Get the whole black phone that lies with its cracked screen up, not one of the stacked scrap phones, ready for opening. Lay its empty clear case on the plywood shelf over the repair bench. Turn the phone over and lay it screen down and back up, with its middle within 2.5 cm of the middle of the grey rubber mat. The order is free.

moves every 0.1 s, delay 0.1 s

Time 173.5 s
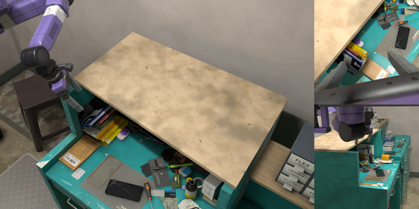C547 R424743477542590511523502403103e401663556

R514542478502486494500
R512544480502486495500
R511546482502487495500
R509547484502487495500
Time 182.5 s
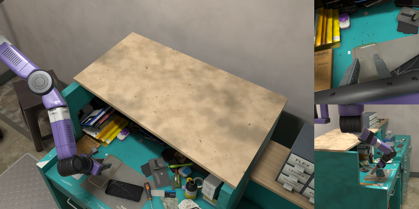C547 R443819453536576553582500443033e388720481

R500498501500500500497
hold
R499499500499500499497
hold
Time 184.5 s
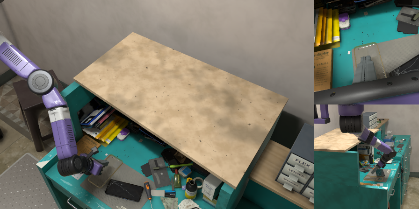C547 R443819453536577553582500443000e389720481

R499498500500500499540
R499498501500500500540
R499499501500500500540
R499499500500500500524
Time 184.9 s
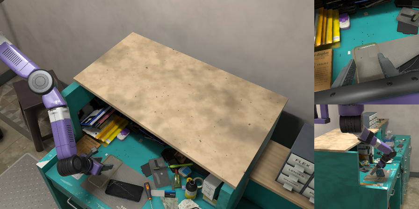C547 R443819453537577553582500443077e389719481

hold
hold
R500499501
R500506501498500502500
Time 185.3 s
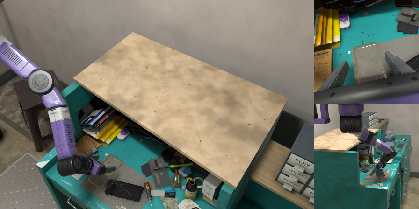C547 R443819453537577553582500443090e389720481

R500515500495500503500
R500520500495499503500
R500520500
R499515500
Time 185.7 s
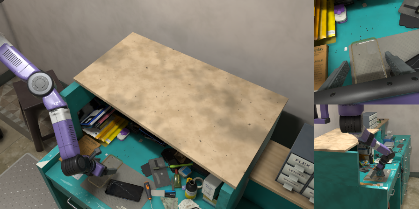C547 R444827453533581549583500444090e385724480

R499510500
hold
R500500500
R500499500500500500497
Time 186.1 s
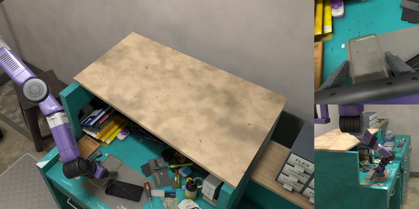C547 R444830453533581549583500444090e382727477

hold
hold
R499498501500500499497
R499498501500500499497
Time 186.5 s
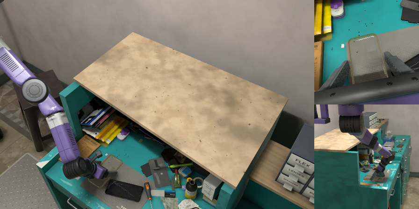C547 R443831453533581549583500444086e382727477

R500498501500500500497
R500499500499500500497
R499499500499500500497
R499498500500500500497
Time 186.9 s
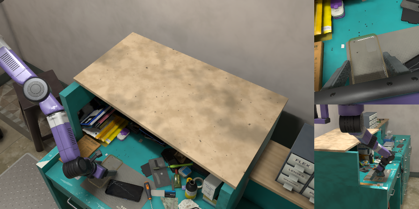C547 R444831453533581548583500444081e383727478

hold
R499499500500500500497
hold
hold
R499499500500501500497
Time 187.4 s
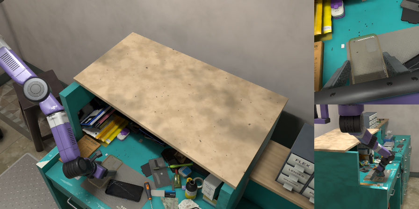C547 R444831453533581549583500444080e382727478

hold
R499496501
R500490501
R500484500
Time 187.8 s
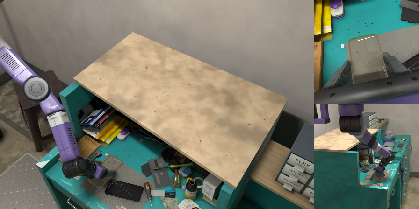C547 R443830453533581548582500443080e385725480

R499480500e515485508
R499480501e514485507
R500484501e510490506
R499490500e506494503
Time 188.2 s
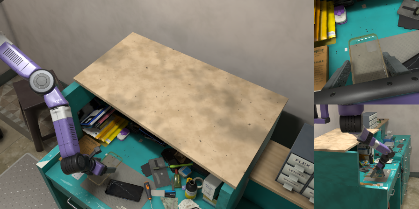C547 R444822453534581548582500443080e390719484

hold
R499497501
hold
hold
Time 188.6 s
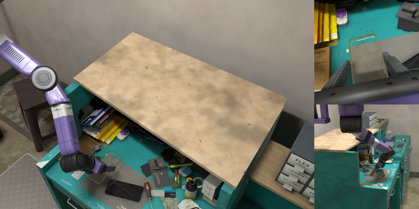C547 R444820453533581548582500443080e391718485

R500488499500501500500
R500476498500502500500
R500465498500504500500
R500457498500506500500
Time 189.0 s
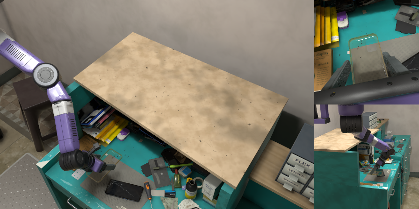C547 R444814452535581547581500441080e396712489

R501450497500506500500e519465517
R502446497501507500500e516462514
R501445497501507501500e514464514
R501446497500506501500e511465513
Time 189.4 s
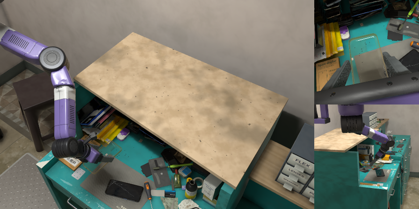C547 R445792451540581544574500433080e404697497

R501446496500506500500e509465512
R501446496500507500500e507464510
R500446497501507500500
R502445497501507500500
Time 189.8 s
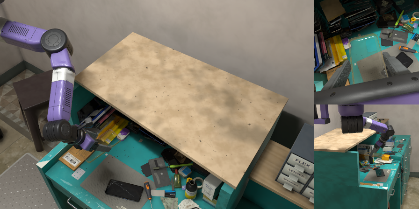C547 R445768449544581539567500425080e407681502

R502447498500507500500
R505447501500507500500e501465514
R511450508500508500500e500464519
R517454515500509500500
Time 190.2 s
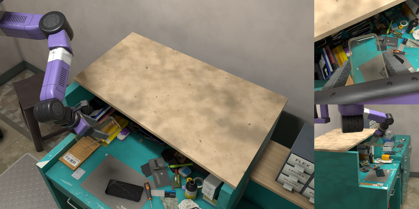C547 R448746449548581534557500418080e408666509

R525463524500509500500
R531474530500508500500
R534486535501507500500e500490537
R535495537501506500500e499494536
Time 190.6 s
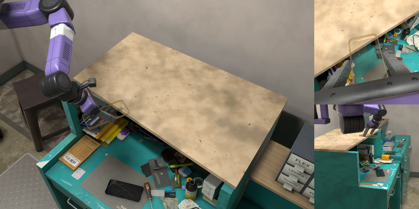C547 R460732460552581527546500411080e408659525

R536500538500506500500e498498536
R535502539500506500500e497501536
R535501538500506499500e497503532
R535502537500506499500e496505530
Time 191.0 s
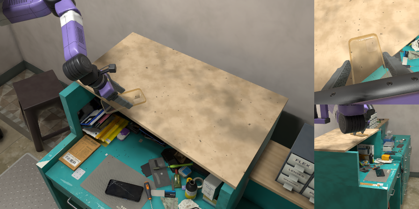C547 R476732477554581523538501407080e407659540

R535502538499506500500e496506528
R534503537499506500500e496507525
R531507534500505499500e497510520
R526513528500504499500e498513515
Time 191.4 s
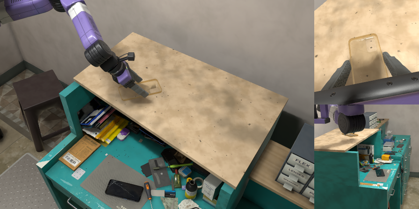C547 R490734492556581518530500405080e405661549

R516517518500503500500
R506519507
R501513502
R499508500
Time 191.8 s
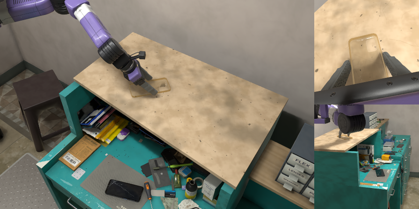C547 R498743500556581515526500403080e405668553

hold
R498499500500500499514
R499499500
R499499500
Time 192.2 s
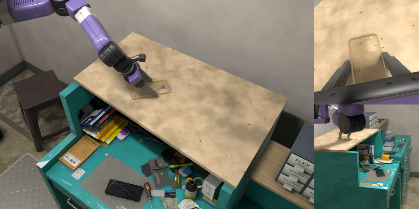C547 R498744500557581515526500403094e405669553

hold
hold
hold
R499488500
R497478497500501500500
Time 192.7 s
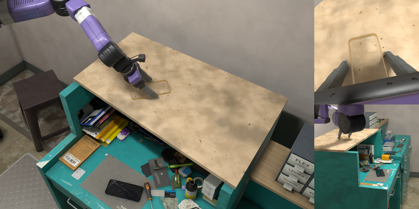C547 R498744500557581515526500403094e405668553

R489475487500503500500e498483499
R481479475500506501500e498483497
R475487464500509501500e500488493
R471496458500510501500e502495490
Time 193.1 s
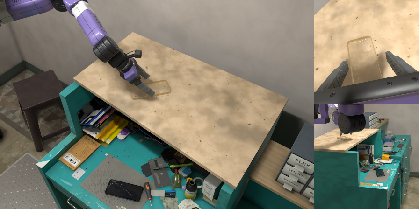C547 R492735492557581512519500402094e404661552

R469499456500510501500e503498488
R468500455500510501500e503499487
R469500456500510501500e503498485
R469500456500511501500e503497483
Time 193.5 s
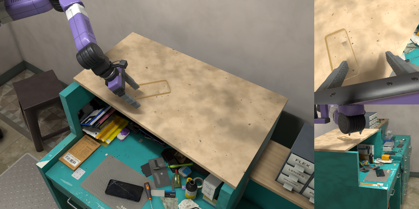C547 R479735473558582503504501400094e406660546

R469500456500511501500e503499483
R468503456500510501500e504503480
R469508457500510501500e504505478
R470514459499510501500e504508477
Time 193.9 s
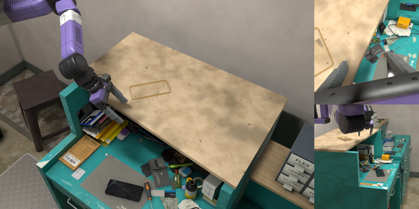C547 R466736453556582494488501401094e407661537

R473524464500508502500
R477533469500507502500
R482541476500505502500
R486546484500503502500
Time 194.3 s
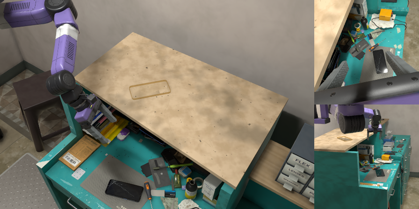C547 R455749438553584487476500403094e409670527

R490548489500502502500
R493550494
R495550496500500501500e499527487
R495550497500500502500
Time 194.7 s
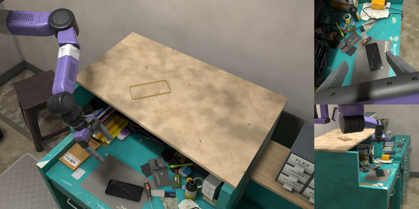C547 R452772433550585487474500403094e410684521

R495549496
R495551497500500502500
R495551496e492533487
R495549497501500501500e491530485
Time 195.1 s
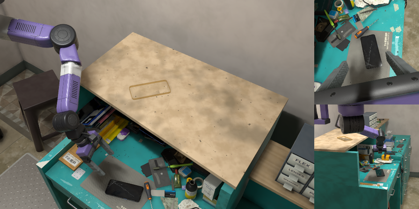C547 R450795432548587487474500403094e407699515

R495544497501501501500e491528485
R496538497500500501500e491525488
R497528498500500501500
R497519498
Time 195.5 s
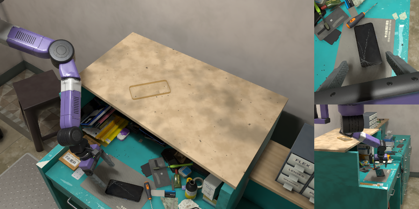C547 R449814430546588488474500403094e403710509

R499508500
R499501500
hold
hold
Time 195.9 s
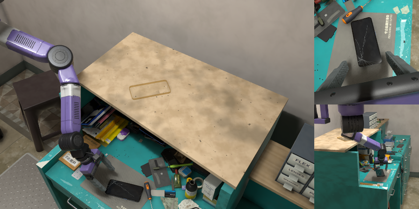C547 R448818430546588488474500404094e402712509

R500505499499500499497
R501513498499500497496
R501520497499500496500
R501522497499500497497
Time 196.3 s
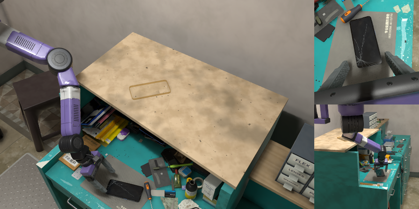C547 R449823429548587487474500404090e400716507

R500519499
R500513500500500499497
R500509500
R499506500
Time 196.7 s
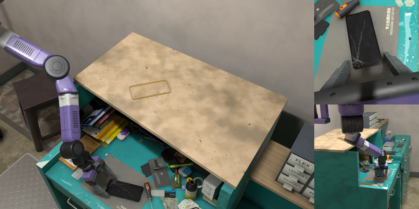C547 R449830429549586487474500403084e398721504

R499502500
hold
R500499500500500500497
hold
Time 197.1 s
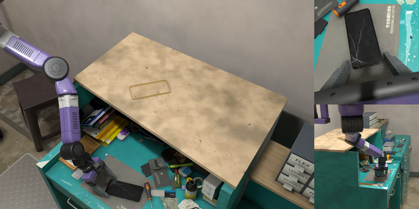C547 R449831429549586487474500404081e397722504

R500499501500500499497
hold
R499499500500500500497
hold
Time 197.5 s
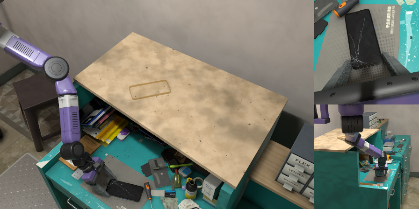C547 R449831429550586486474500404076e397722504

R499499500500500500497
hold
hold
R499499500500500500496
R499499500500500500508
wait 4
R500490500e504492501
R501481500e508486504
R504471500e511480506
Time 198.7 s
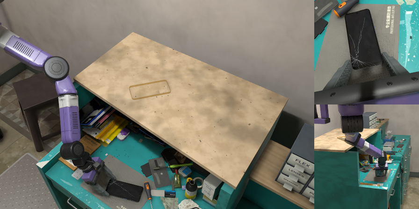C547 R449829428550586486474500404076e398719505

R507465499e511479507
R512461497e510479506
R515462496e509478502
R520464495e508478498
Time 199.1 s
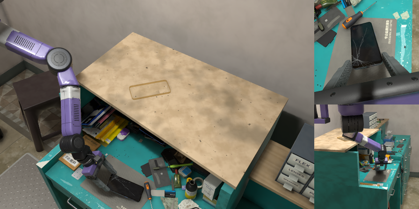C547 R453814428550586487474500404076e403709507

R523466494500500499500
R525469493
R526474492500499499500
R526479493500499498500
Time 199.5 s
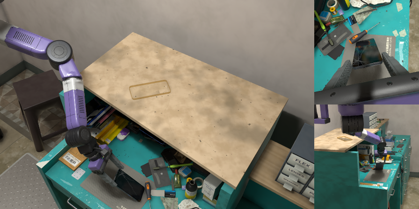C547 R464801425550586487474500403076e404703505

R526482493499500498500
R526485493499500498500
R525487493500500498500
R521490494500500498500
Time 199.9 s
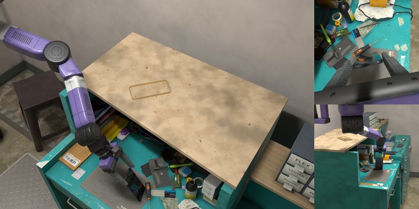C547 R476794422551585486474500403076e403702498

R516492495
R507493499
R497492501500500500500
R485493506501499503500e506489510
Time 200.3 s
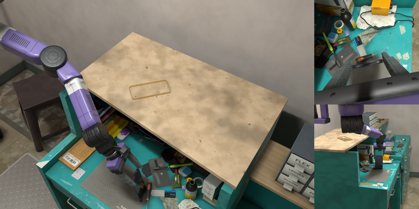C547 R481792420552584486474500403076e402702496

R473495509501499507500e508487516
R465497513502499509500e508489520
R458499516503498511500e507491521
R455499517503498512500e507493518
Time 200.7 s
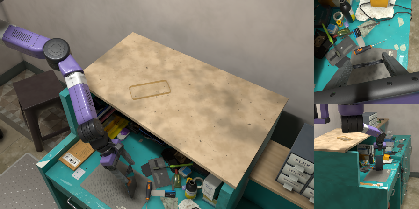C547 R469791424544589489476500403076e406697504

R455500517503498512500e505494519
R455500517503497512500e504496517
R456500516503498512500e503497515
R461500514502498511500e502500514
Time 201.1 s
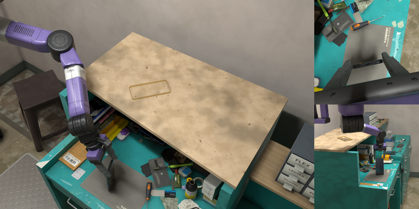C547 R450791431528596494479500402076e408695512

R469501512502498509500e501501511
R487502505e500502501
R507502500e499503494
R517502496500500501500e498505489
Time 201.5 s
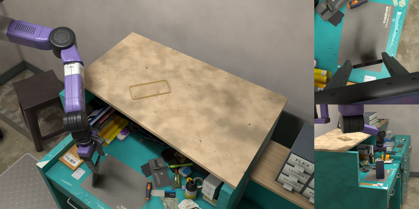C547 R441792435518598497481500402076e408695513

R522503495e497506487
R527504494e496508481
R533506494500500498500e493510479
R535510493498500493500e494511481
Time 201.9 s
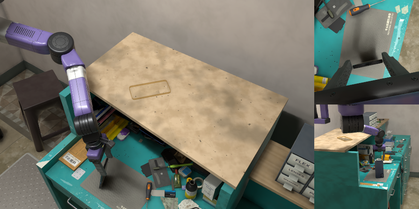C547 R453795433517599497481500402076e405699505

R536515493497500487500e495511484
R534521493497500483500
R532526494496500481500
R527532495496500481500
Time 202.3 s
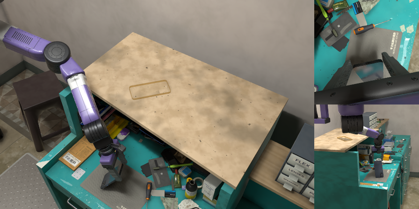C547 R469803430535593493481500402076e402706500

R521537496497500481500
R515538496497500481500
R510536497496501482500
R504531498497501486500
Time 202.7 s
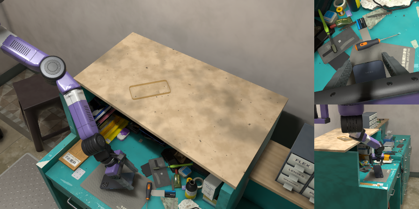C547 R478819428559580489482500402076e394720492

R501526498498501491500
R499517499
R498509500
hold
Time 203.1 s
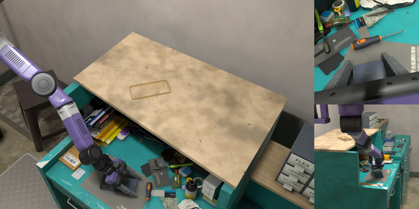C547 R479829428567573487481500402076e385729486

hold
hold
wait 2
R499499499
hold
